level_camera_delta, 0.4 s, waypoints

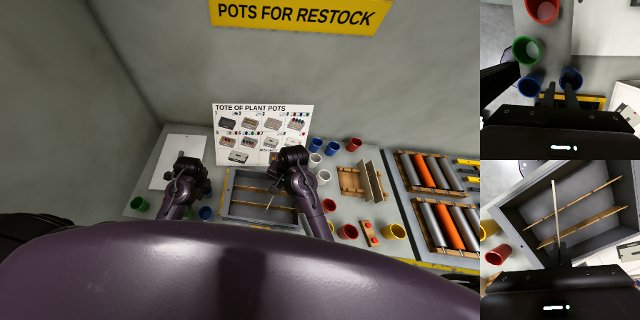R 151 617 246, 1 100 0, -86 0 50, 2. L -151 654 233, 0 100 0, 14 0 99, 18. Base. Camera 752, 0 86 50, 100 0 0

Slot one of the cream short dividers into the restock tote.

R453500491500456500498 L500500500500500500500 B500500500
